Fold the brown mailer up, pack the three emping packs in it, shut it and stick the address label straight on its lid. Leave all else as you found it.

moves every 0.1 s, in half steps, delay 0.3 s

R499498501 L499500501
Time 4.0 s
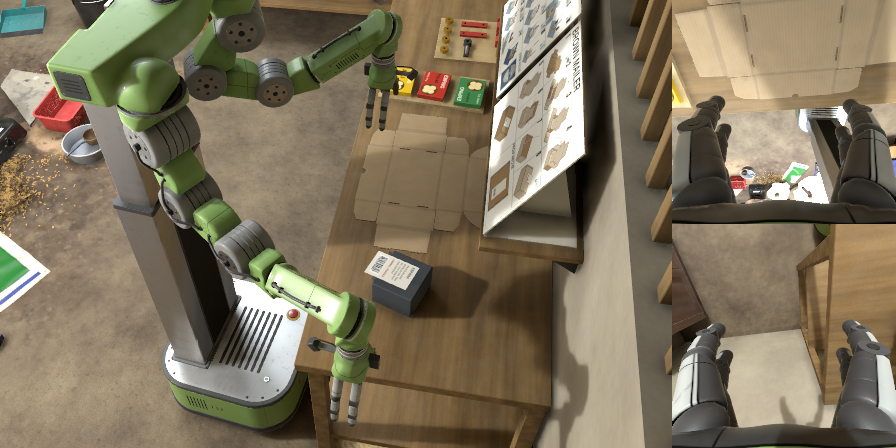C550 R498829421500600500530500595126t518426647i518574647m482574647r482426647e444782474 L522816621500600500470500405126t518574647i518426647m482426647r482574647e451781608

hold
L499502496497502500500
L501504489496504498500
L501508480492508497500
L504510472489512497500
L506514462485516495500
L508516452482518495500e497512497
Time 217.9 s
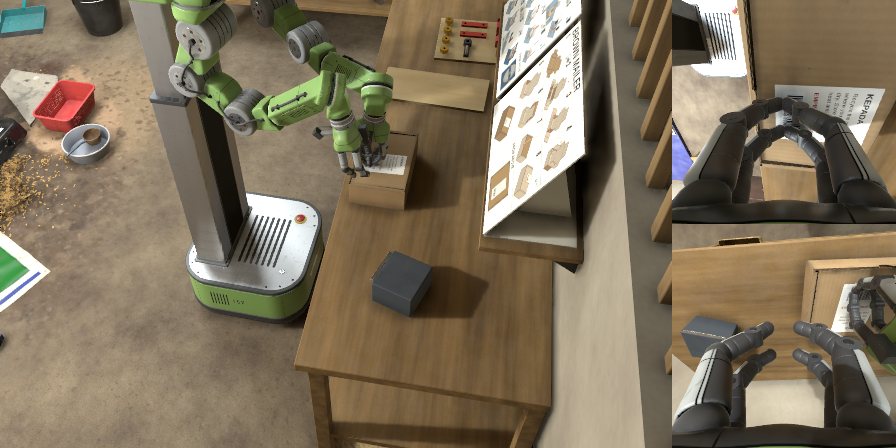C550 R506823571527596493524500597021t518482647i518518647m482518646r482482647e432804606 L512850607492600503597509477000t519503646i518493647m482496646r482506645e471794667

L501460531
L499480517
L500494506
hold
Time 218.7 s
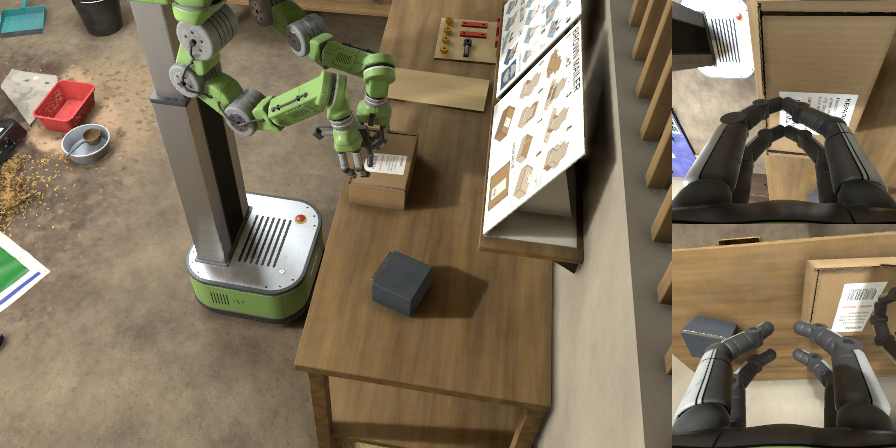C550 R506823570527596493524500597021t518482647i518518647m482518646r482482647e432804606 L513840612491600502597509477000t519503646i518493647m482496646r482506645e471790671

L511470581493452493500t500513501i500489500m500487501r500511501
L514462603492440491500t500518500i500482500m500481501r500516501
L513460608492438491500t500515500m500483500
L514462606492438491500i500490500m500490500
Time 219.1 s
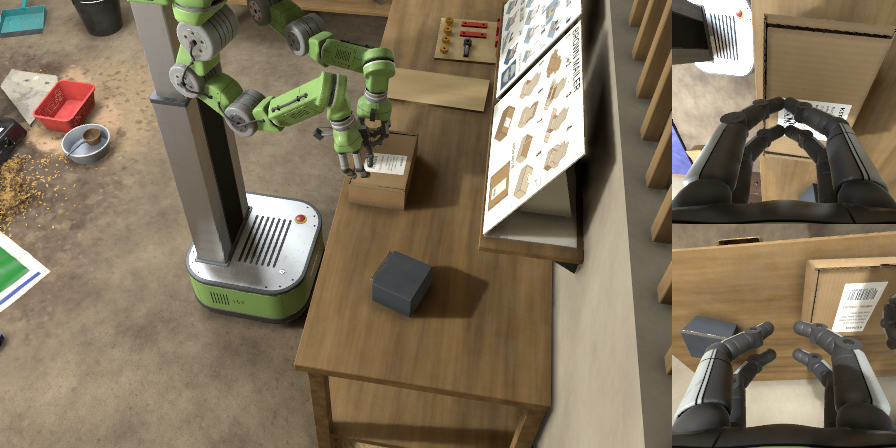C550 R506823570527596494524500597021t518482647i518518647m482518646r482482647e432804606 L514839615493600500598507483000t519506646i518493647m482494646r482508646e470792674

L514462603493436493500m500497500
L514462603493436493500
L515462604495436491500i500500499
L515464604495438491500t500499500i500501500
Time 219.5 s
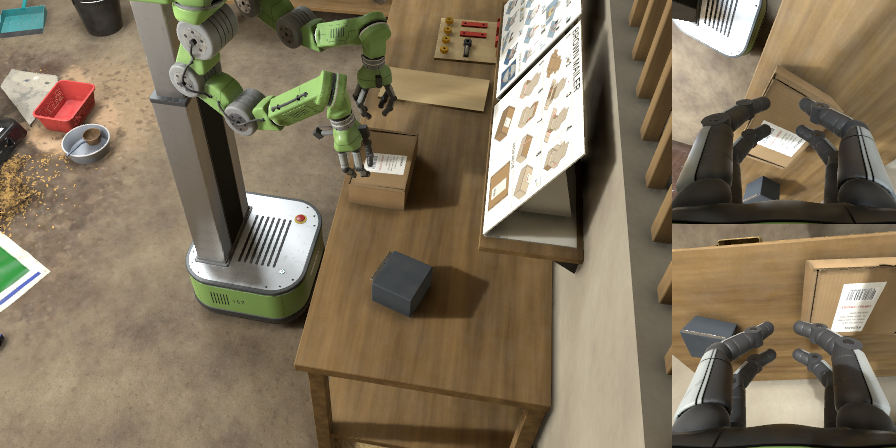C550 R506823571527596494524500597021t518482647i518518647m482518646r482482647e432804606 L517830639503600491595500531032t519524646i518476647m482476647r482523647e463796690

L515462604493438493500r500499500
L514462603493438493500i500501500m500501500
L514462603493436493500
L513466598495438491500
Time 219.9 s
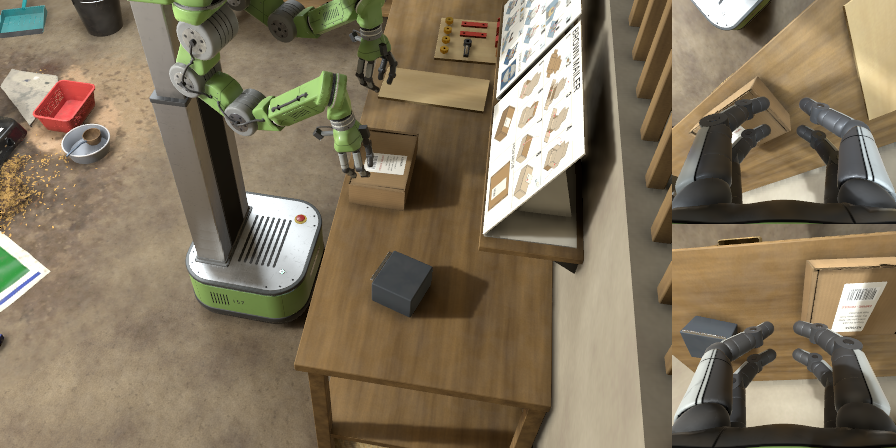C550 R506823570527596494524500597021t518482647i518518647m482518646r482482647e432804606 L521822660514598489572498570032t519524646i518476647m482476647r482524647e456798701

L513468590495444491500
L508478560498462494500
L502490530499482499500
L500496508
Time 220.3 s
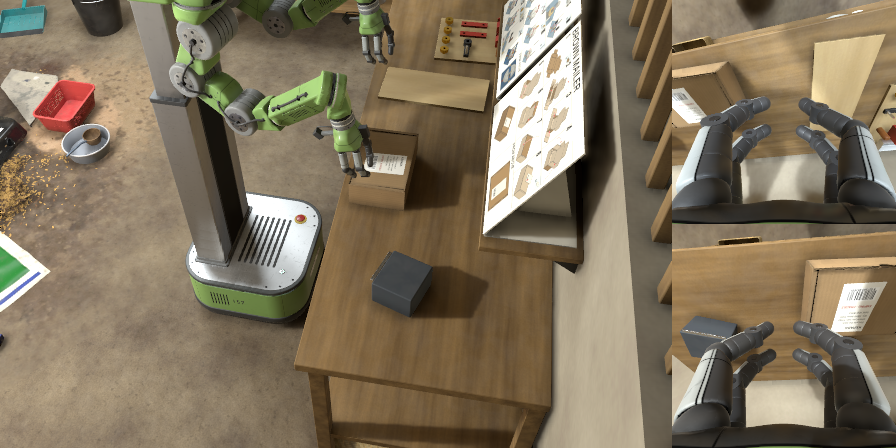C550 R506823571527596494524500597021t518482647i518518647m482518646r482482647e432804606 L524815680524597492535499594030t519523646i518477647m482477647r482523647e450799707

L500498503
hold
hold
R487476477t500497500i500503500m500503501r500497500
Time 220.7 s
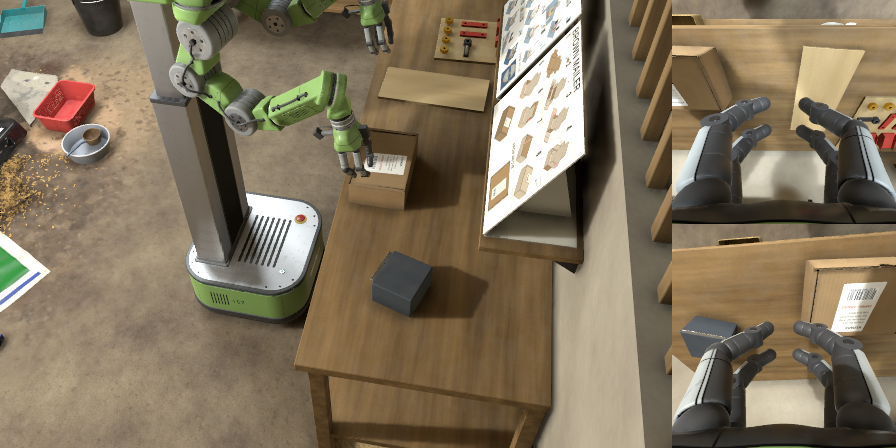C550 R506823571527596493524500597021t518482647i518518647m482518646r482482647e432804606 L525812686526596493523500597030t519523646i518477647m482477647r482523647e449799708

R476456452t500493500i500507500m500508501r500492500
R469446442
R472452447m500505500
R482468465
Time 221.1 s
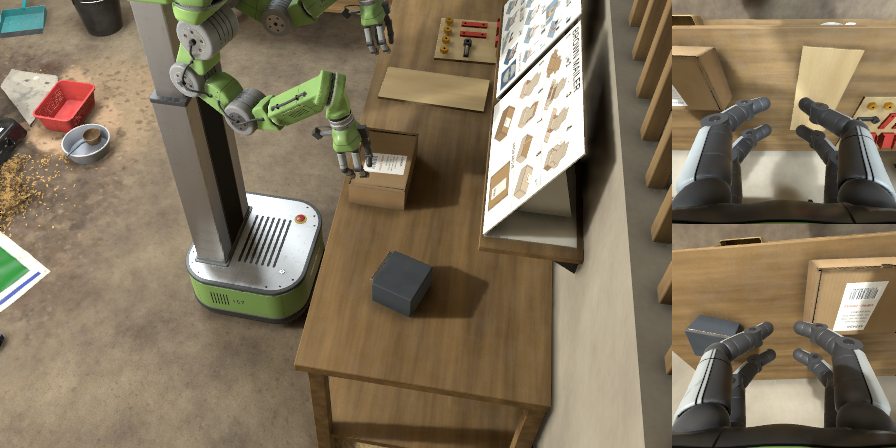C550 R505820567527596493524500597023t518480647i518520647m482519647r482481647e433803606 L525812687526596494523500597030t519523646i518477647m482477647r482523647e449798708

R492484485
R497494497
hold
hold
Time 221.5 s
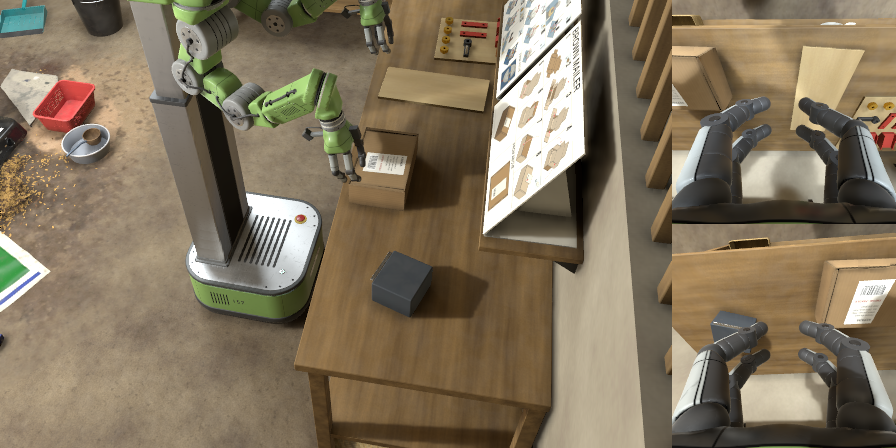C550 R500812558527596494524500597034t518475647i518525647m482525647r482475647e433795601 L525812686527596494523500597030t519523646i518477647m482477647r482523647e449798708

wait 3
R497498503
hold
R496498501
hold
hold
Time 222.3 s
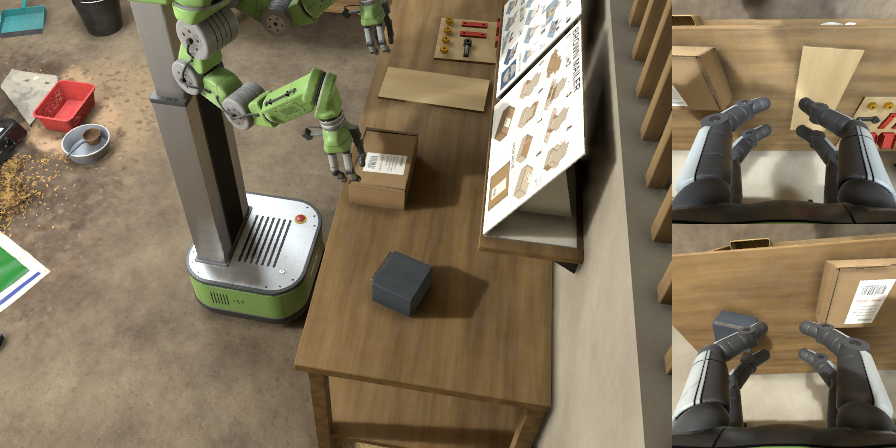C550 R500811558527596493524500597034t518475647i518525647m482525647r482474647e433794601 L525812686526596494523500597030t519523646i518477647m482477647r482523647e449798708

hold
hold
hold
hold
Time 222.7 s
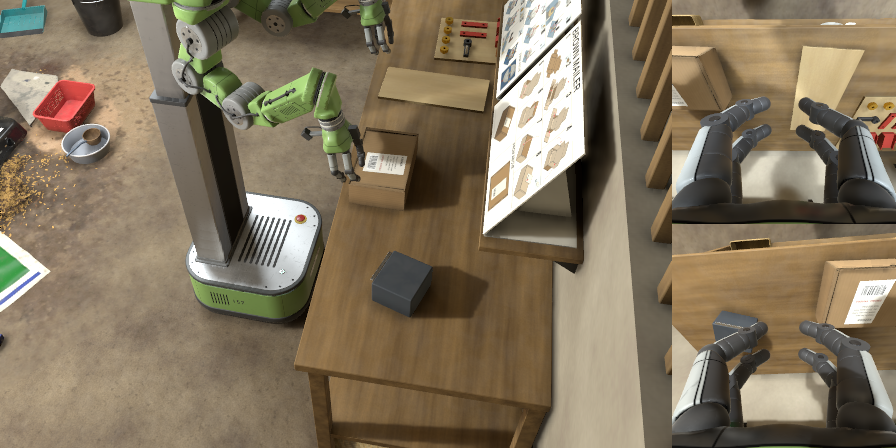C550 R500811558527596493524500597034t518475647i518525647m482525647r482474647e433794601 L525812686526596494523500597030t519523646i518477647m482477647r482523647e449798708

hold
hold
hold
hold
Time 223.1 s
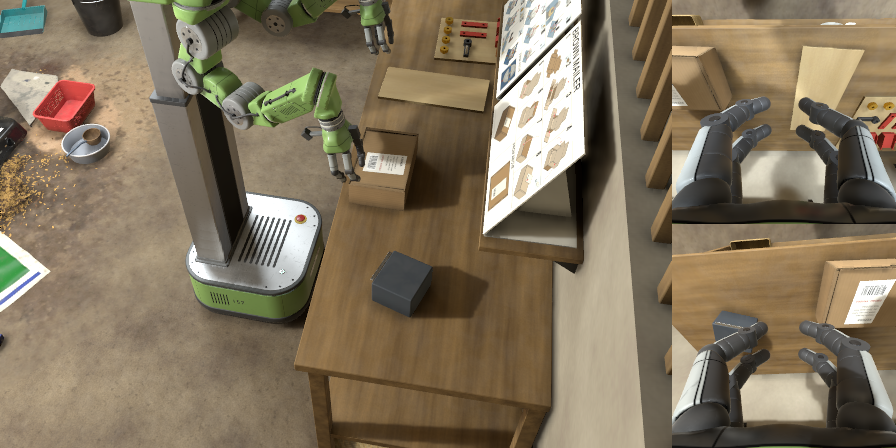C550 R500811558527596493524500597034t518475647i518525647m482525647r482474647e433794601 L525812686526596494523500597030t519523646i518477647m482477647r482523647e449798708

hold
hold
hold
hold
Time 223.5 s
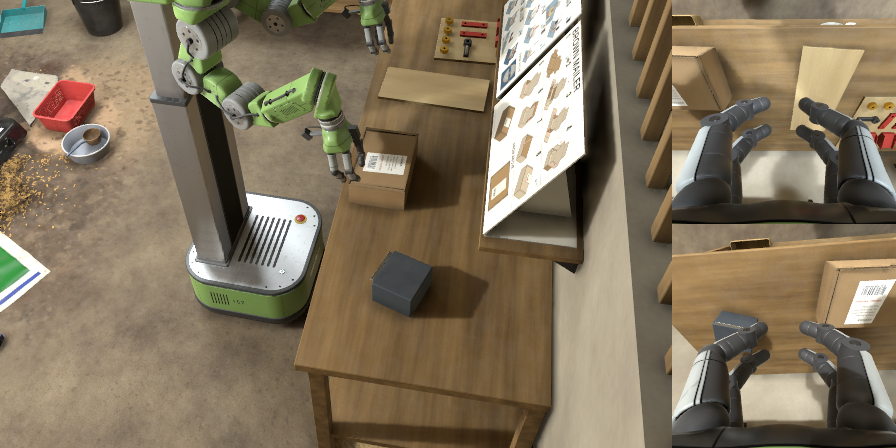C550 R500811558527596493524500597034t518475647i518525647m482525647r482474647e433794601 L525812686526596494523500597030t519523646i518477647m482477647r482523647e449798708

done
